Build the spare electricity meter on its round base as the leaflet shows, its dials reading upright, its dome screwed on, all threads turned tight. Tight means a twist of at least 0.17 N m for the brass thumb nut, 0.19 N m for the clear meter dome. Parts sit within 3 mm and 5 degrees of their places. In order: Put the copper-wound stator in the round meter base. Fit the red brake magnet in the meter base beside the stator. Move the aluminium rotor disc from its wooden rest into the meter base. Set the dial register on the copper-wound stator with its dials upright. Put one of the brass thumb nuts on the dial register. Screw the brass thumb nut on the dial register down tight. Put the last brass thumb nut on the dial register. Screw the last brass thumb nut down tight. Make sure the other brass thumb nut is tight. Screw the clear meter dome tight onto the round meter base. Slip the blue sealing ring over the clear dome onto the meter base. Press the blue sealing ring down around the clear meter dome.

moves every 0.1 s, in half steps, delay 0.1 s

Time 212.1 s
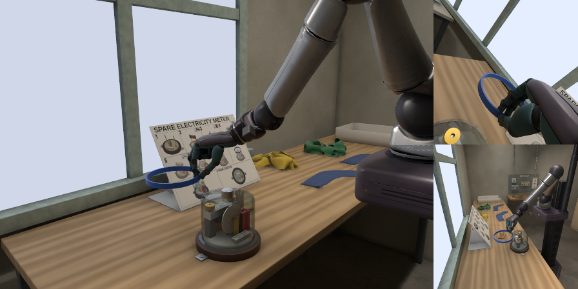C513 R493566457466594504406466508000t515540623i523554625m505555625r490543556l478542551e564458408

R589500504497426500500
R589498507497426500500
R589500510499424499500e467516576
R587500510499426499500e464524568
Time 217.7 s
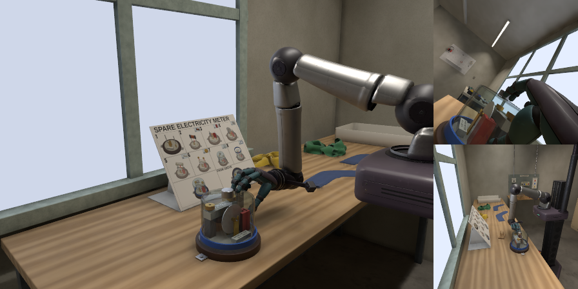C513 R518584454435548441464412468080t515498624i524593626m507593625r490540566l478539559e552498483

R503512500493500507500t500498501i500504500m500505500e518530533
R504512501493500507500e520532535
R503514500493500507500t501497500i500504500m500505500e517528529
R503514500493500507500t501497500e518530531
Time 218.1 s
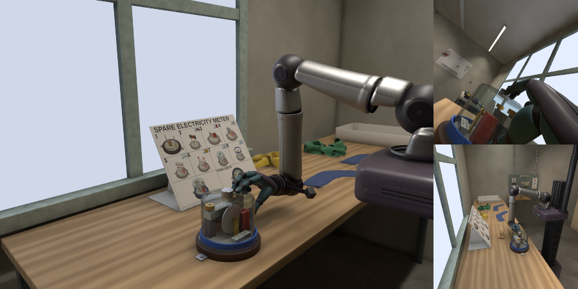C513 R518586454433543439468410471087t514496625i524598626m507598626r490540566l478539559e555502489

R501516499495500506500t501494499i500504500m500504500e518528528
R500518497496500504500t501492498i500503500e518530528
R498520496t501489497e516530523
R496518493497500503500t501486496
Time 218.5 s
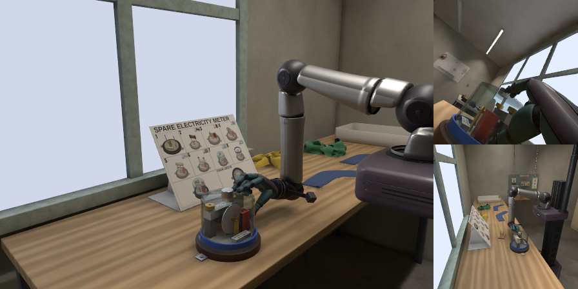C513 R519588455432540439470408473085t515502626i524602625m507602626r490540566l478539559e558505493

Rt501482496
Rt501479495
Rt501477493
Rt501475492
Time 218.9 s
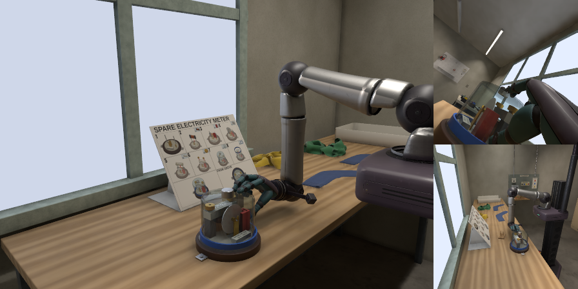C513 R519588455432540438470408474085t515503626i524603625m507603625r490540566l478539559e559506494

Rt501474491
R503504497500500500500t503474492e512502511
R517490511503500497500e536484528
R532458524511500488500t501475493e566428532
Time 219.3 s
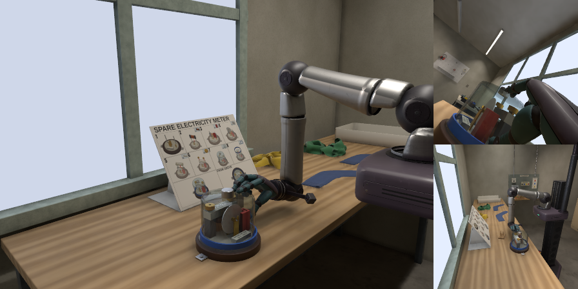C513 R519587455432540439470408473088t515500625i524602625m507602625r490540566l478539559e561505495

R547418538525500474500t503475493e575352499
R552382543537500461500t503492498
R552364541544500453500t501509504
R545374534541500456500t498513505
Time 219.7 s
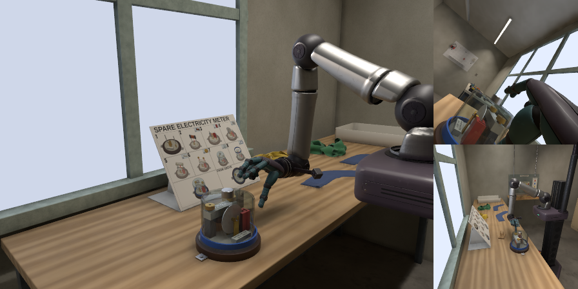C513 R526573462442562447454421458096t518481620i524602625m507602626r490540566l478539559e572477490

R535396527534500463500t497511504
R525430520522500474500
R513460512
hold
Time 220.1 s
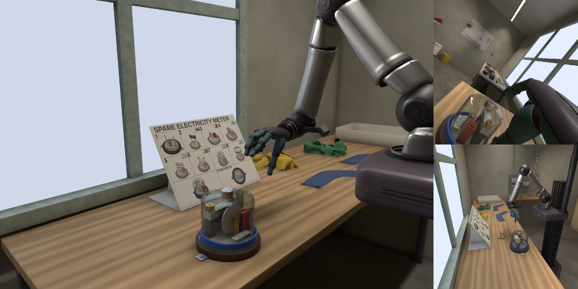C513 R531560466454578458442438448096t515492624i524602625m507602625r490540566l478539559e581456474

R503494503501500499500
R503498500
hold
hold
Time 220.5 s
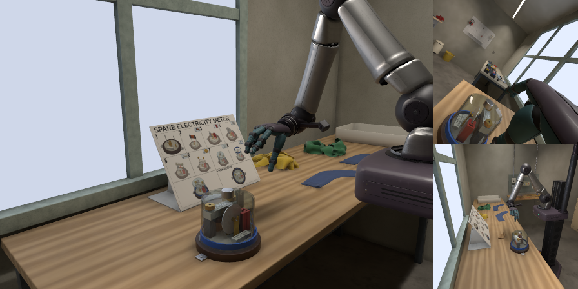C513 R532559467454579459442438447096t515492624i524602625m507602626r490540566l478539559e581455473

hold
hold
hold
hold
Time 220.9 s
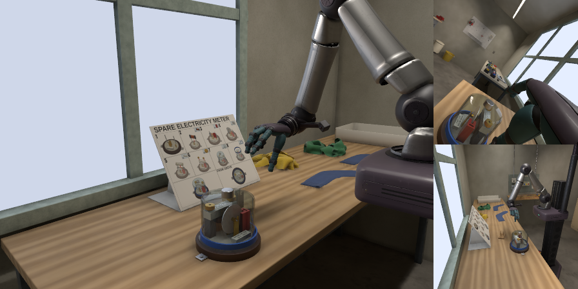C513 R532559467454579459442438447096t515492624i524602625m507602625r490540566l478539559e581456473

hold
hold
hold
hold
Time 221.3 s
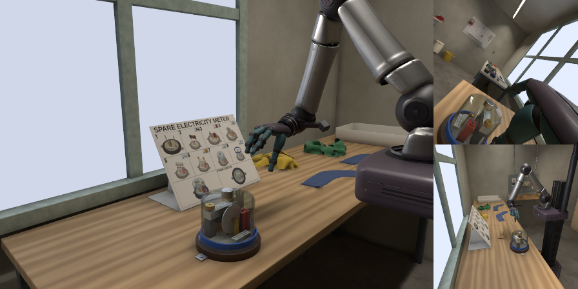C513 R532559467454579459442438447096t515492624i524602625m507602626r490540566l478539559e581456473

done
